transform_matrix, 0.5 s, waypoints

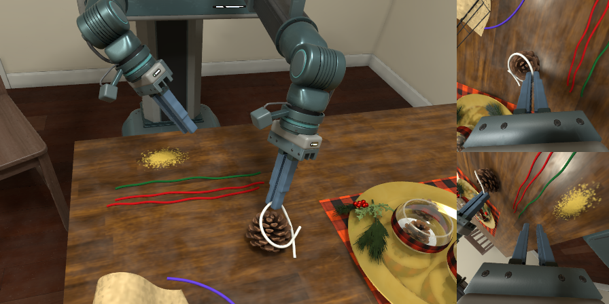R 701 -82 97, 27 55 -79, -73 -42 -54, 16. L 891 41 64, 28 -23 -93, -92 -33 -20, 4. Camera 1261 -184 542, -71 25 -66, 26 96 8
right matrix: 0.627 -0.732 0.267 0.701 -0.722 -0.418 0.552 -0.082 -0.292 -0.539 -0.790 0.097; gripper: 0.016
left matrix: 0.260 -0.924 0.282 0.891 -0.915 -0.328 -0.233 0.041 0.308 -0.197 -0.931 0.064; gripper: 0.004

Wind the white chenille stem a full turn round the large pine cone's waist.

right matrix: 0.627 -0.732 0.267 0.700 -0.722 -0.418 0.551 -0.081 -0.292 -0.538 -0.791 0.098
left matrix: 0.113 -0.891 0.439 0.885 -0.947 -0.230 -0.224 0.042 0.300 -0.391 -0.870 0.078; gripper: 0.000
